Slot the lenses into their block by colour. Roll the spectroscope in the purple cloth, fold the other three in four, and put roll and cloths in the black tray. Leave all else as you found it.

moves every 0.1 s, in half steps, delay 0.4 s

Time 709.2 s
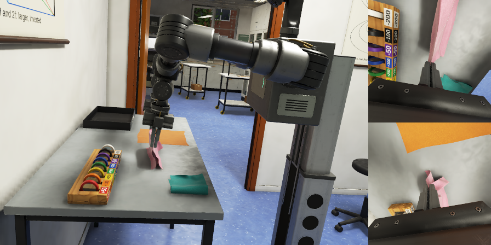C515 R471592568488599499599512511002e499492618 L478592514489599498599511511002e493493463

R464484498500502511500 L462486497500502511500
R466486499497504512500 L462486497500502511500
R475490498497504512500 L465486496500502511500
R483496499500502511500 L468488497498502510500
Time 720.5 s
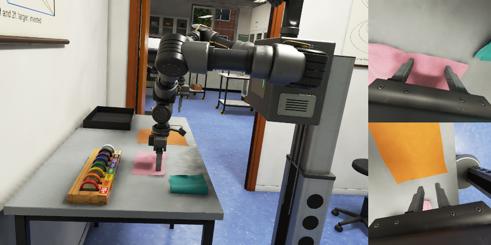C515 R496575598500600500600500507027e517483649 L484615519500600500505500400073e492506472

L498504464
L498504464
L500502465
L500502465500498500500
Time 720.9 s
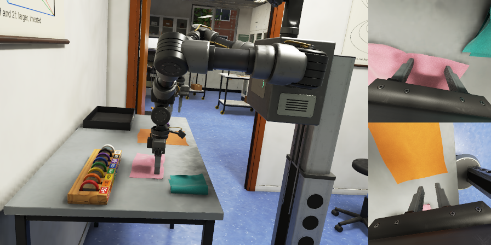C515 R496575598500600500600500507027e517483649 L484615512500600500505500400073e492505466

L500504465
L500504463
L500504463
L500502463
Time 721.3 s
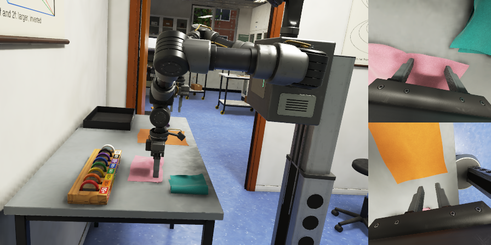C515 R496575598500600500600500507027e517483649 L483615505500600500505500400073e492505459

L500504463498498499500
L502504464
L502504464
L502504464500500500497
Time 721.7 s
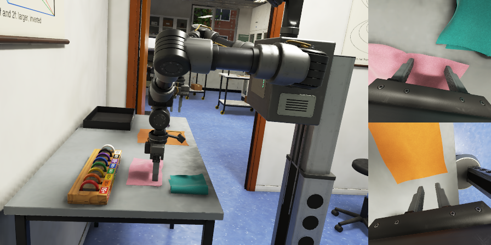C515 R496575598500600500600500507027e517483649 L483615498499600500506500400073e492504453

L500502463500498500496
L500504463500498500490
L500504463
L502502464500500500510
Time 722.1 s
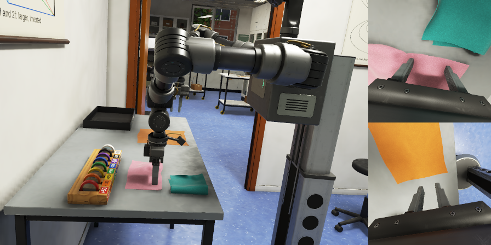C515 R496575598500600500600500507027e517483649 L484615491500600500506500400073e493504446

L502502464
L502504464
L502504464
L502504464
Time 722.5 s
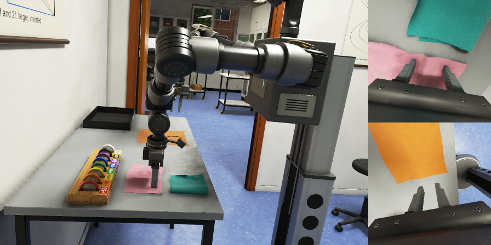C515 R496575598500600500600500507027e517483649 L484615483500600500507500400063e494503440

L500502463500498500500
L500504463
L501504466
L502504464
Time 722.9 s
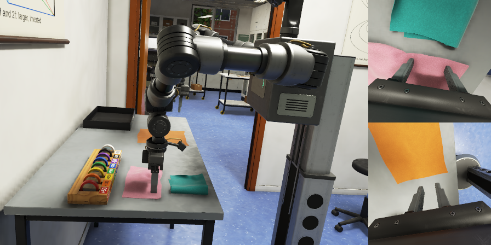C515 R496575598500600500600500507027e517483649 L484615476500600500507500400073e496503433

L502504464
L502502464
L502504464
L502504464
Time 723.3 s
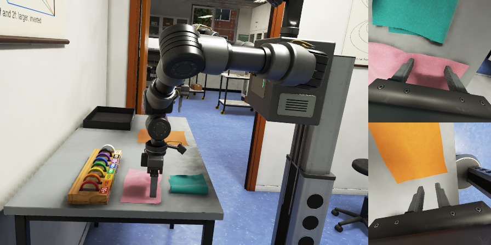C515 R496575598500600500600500507027e517483649 L484615469500600500508500400073e498502427

L501502466
L501502472
L500504480500498500500
L500504489
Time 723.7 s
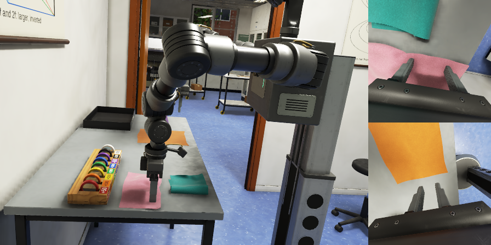C515 R496575598500600500600500507027e517483649 L485615462500600500508500400073e501502421

hold
hold
L499498497500500500497
L498482495e507496488
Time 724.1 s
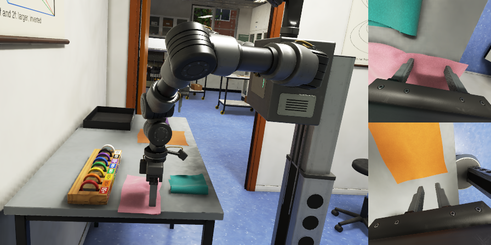C515 R496575598500600500600500507027e517483649 L485615456500600500508500400072e503502416

L498464490500500500495e515492474
L498454484506500501500e532494451
L496454479515500500500e546498433
L492462473523498501500e558506420
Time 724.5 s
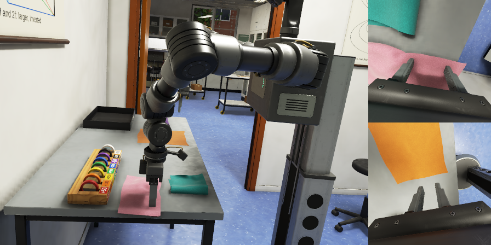C515 R496575598500600500600500507027e517483649 L485615455500600500509500400070e504502416

L489472469532496503495e569514414
L490482467535496504500e573518420
L490482467535496504500e571518430
L489480469535496504500
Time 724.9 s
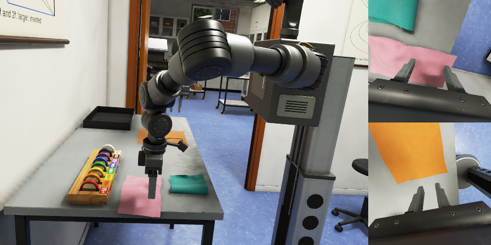C515 R495575598500600500600500507027e518483649 L484605452499600508509508401067e510501406

L491488470535496504496
L492496468534498506500
L492506468534498506500
L493512466537500505500
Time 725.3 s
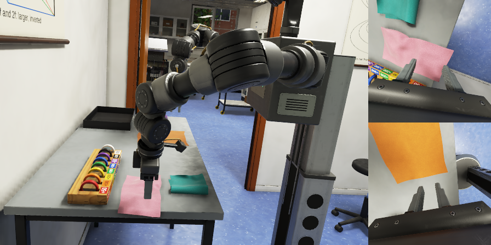C515 R496575598500600500600500507027e517482649 L482601445496595532511533406062e525504390

L493512466537500505495
L494510469534500506500
L494510469534498506500
L494514473534498506500
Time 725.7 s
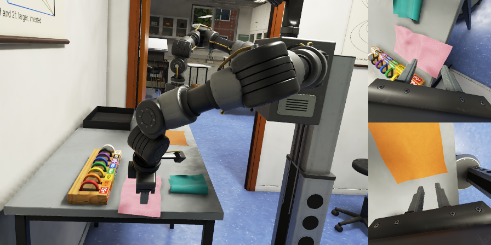C515 R496575598500600500600500507027e517482649 L480600438493583556511556418058e536509381

L496518479535500504497
L496522490537500505500
L494526498536500507500
L497528501534500506500
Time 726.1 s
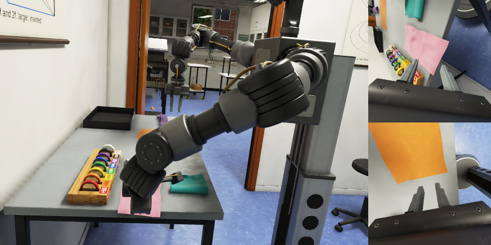C515 R496575598500600500600500507027e517482649 L478603431490565576509576436053e540516379

L497528503534500506500
L498528504535500504500
L498528504535498504497
L499524506531498504497
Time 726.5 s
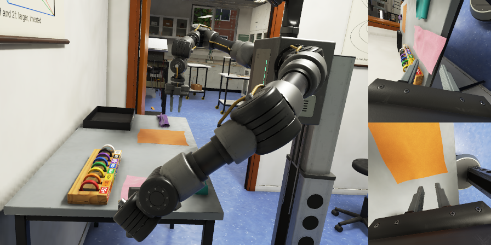C515 R495575598500600500600500507027e517482649 L477608429488542590505591459050e540529382

L501520507523498503497
L500508504512500503500
hold
L499500502
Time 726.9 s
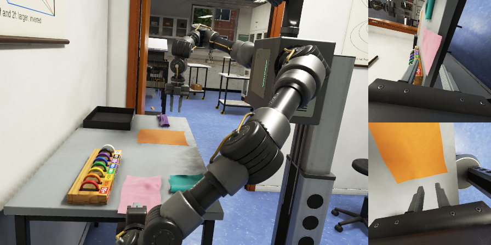C515 R496575598500600500600500507027e517482649 L477614429487517598502599483048e538548392

hold
L500500500
hold
hold
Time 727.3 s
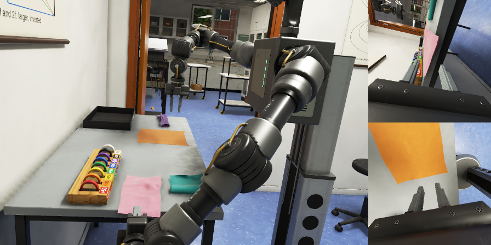C515 R496575598500600500600500507027e517482649 L477615430487509599501600491047e536558400

hold
L500500504
L500498511
L500498511
L500498511
L499500513
L499500513
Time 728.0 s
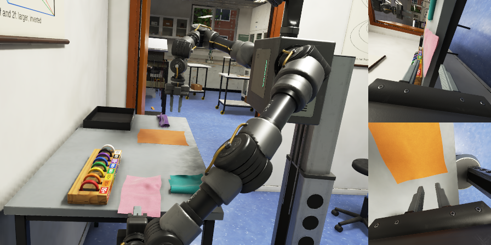C515 R496575598500600500600500507027e517482649 L477616431487509599501600491047e536557399

L500500511501498498500
L500498511
L502498512500500500497
L500498511
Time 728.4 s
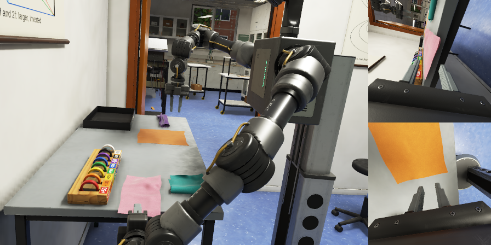C515 R496575598500600500600500507027e517482649 L477615433487509599501600491047e537557398

L500498511
L500498511502500501494
L500498511
L500498511500500500497
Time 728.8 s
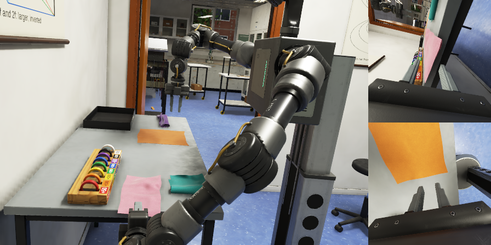C515 R496575598500600500600500507027e517482649 L477615436486509599501600491047e538556397

L499496506
L498496504500500500495
L499496502
L500496500500500500496
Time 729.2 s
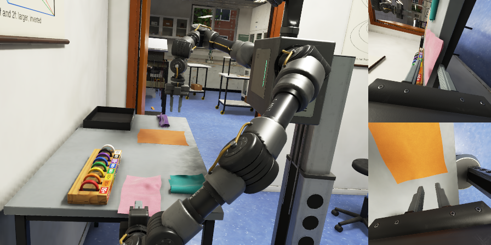C515 R496575598500600500600500507027e517482649 L477615438486508599501600492038e539556396

L500494500
L500494500500500500495
L500494500
hold
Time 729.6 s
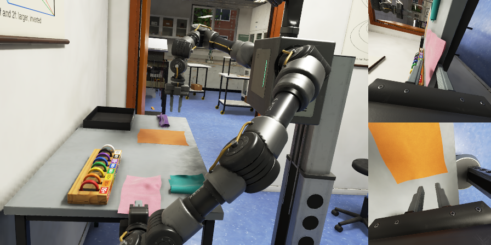C515 R496575598500600500600500507027e517482649 L477614439486509599501600492029e539555396

L502498501
hold
hold
hold
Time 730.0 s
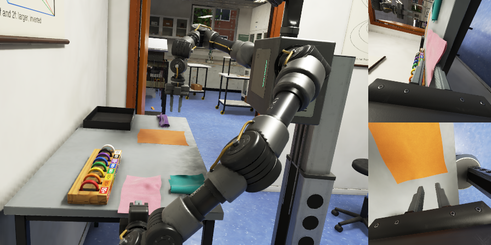C515 R496575598500600500600500507027e517482649 L476613439486509599501600491024e539554395

L500502500500500500476
L500504500
L500506500
L500506500
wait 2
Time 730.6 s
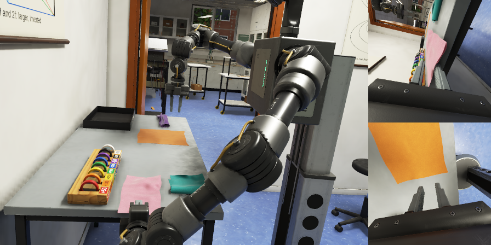C515 R496575598500600500600500507027e517482649 L477613439486509599501600491024e539554395

hold
hold
hold
L499492502492500499500
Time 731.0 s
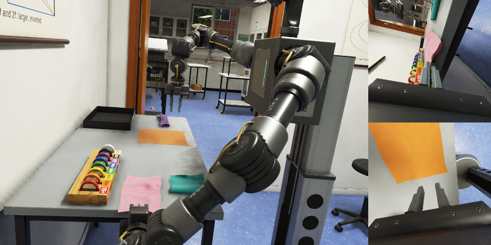C515 R496575598500600500600500507027e517482649 L477614439486509599501600492002e539555396

L499486502484500497500
L501482503477500497500
L503480503476500496500
L501478503476500496500
L501478503476500496500
L499478506476500496500
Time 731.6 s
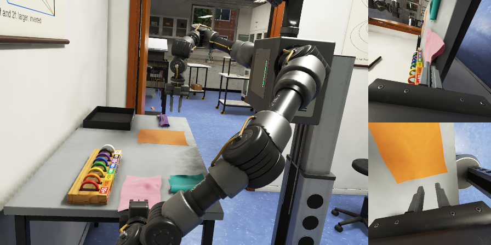C515 R495575598500600500600500507027e517482649 L476612439486516598502599484002e540551392

L499478508476500496500
L501478509474502495500
L500480511474502495500
L499480513475502498500
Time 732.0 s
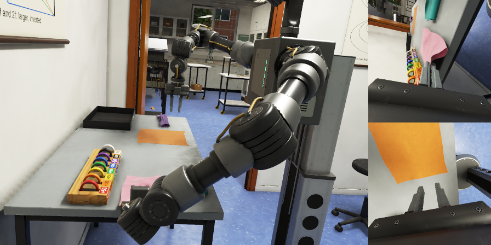C515 R495575598500600500600500507027e517482649 L477608440486534593505594466002e540537385

L499480513475502498500
L499478513476502496500
L499478513476502496500
L498482514476502496500
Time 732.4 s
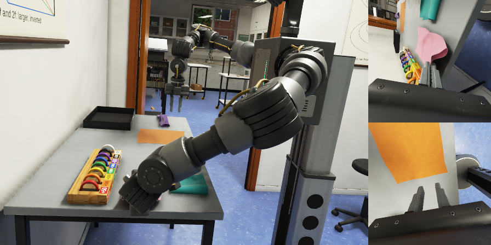C515 R496575598500600500600500507027e517482649 L476603442488552585507586449002e540526381

L499486517474502495500
L499488517474502495500
L498488519475502498500e472466514
L498486519475502498500e471470516
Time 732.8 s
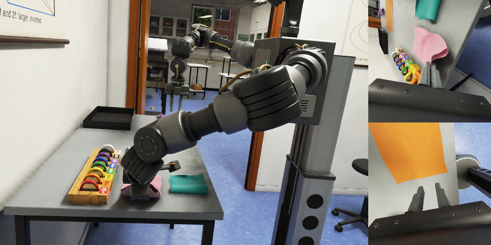C515 R496575598500600500600500507027e517482649 L476599445490566574508575434002e538519381

L498486519476502496500e469472522
L499488517476502496500e465474522
L498486519475504498500
L500488520475502498500
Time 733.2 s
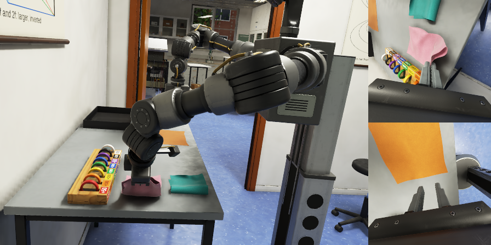C515 R495575598500600500600500507027e517482649 L476596449493580560509561421002e534512383

L498488519475502498500
L500492520475502498500
L498494521475502498500
L499496523473502497500
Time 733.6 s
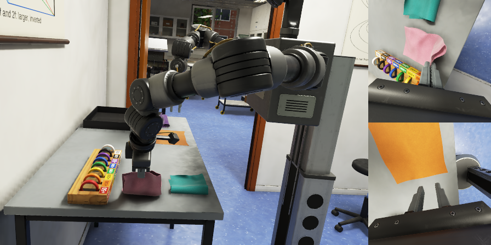C515 R495575598500600500600500507027e518483649 L476593453495589545508545411002e527507388

L499496523475502498500
L499496523475502498500
L499496523475502498500
L499496523475504498500
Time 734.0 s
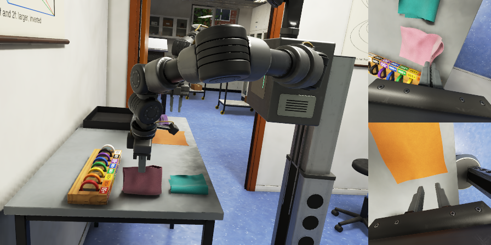C515 R496575598500600500600500507027e518483649 L476592457497596527508527404002e518502396

L499500523476504496500
L497506527477502497500
L498512530478502500500
L498516530480504500500
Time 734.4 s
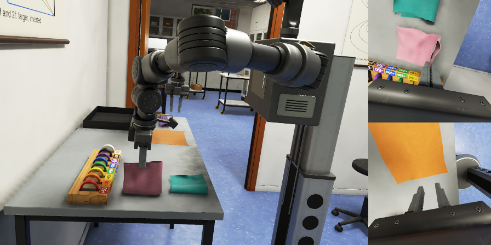C515 R496575598500600500600500507027e518483649 L475591462499600508506509401002e509498408

L498516530483504499500
L498516530483504499500e475494574
L499518528483502499500e477488584
L497520527485502500500e482500579
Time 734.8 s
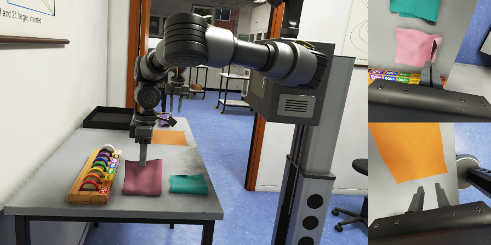C515 R495575598500600500600500507027e518483649 L475593468500600492504492400002e500496424

L499522528485502500500
L499522528487502501500
L498522525487502501500
L498522525487502501500e494512569
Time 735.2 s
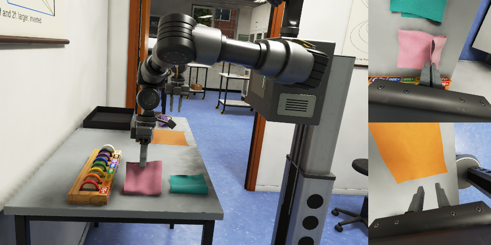C515 R496575598500600500600500507027e517482649 L474597474500598479502479402002e495495440

L500524526487502499500e498508577
L497522527487502499500e500516572
L498524525487502501500e501524564
L499526523487502501500
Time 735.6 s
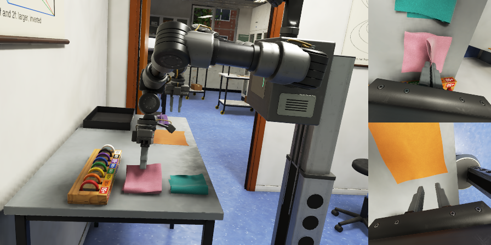C515 R495575598500600500600500507027e517483649 L474602480500595469500469405002e492499455

L499526523487502501500
L500522522489500500500
L501520518491500501500
L500510511
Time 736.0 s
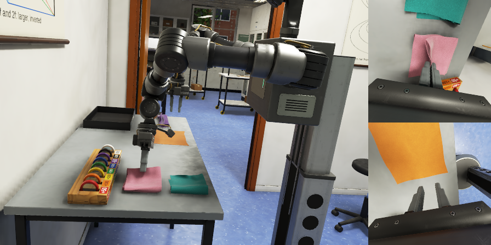C515 R496576598500600500600500507027e518483649 L473607486499592460499460408002e492503470

hold
hold
hold
hold
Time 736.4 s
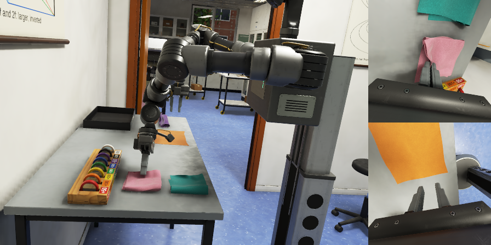C515 R495575598500600500600500507027e518483649 L473611490499588453499453412002e494509482

L500500500
L499500502
L498502504503500499500
L500502504
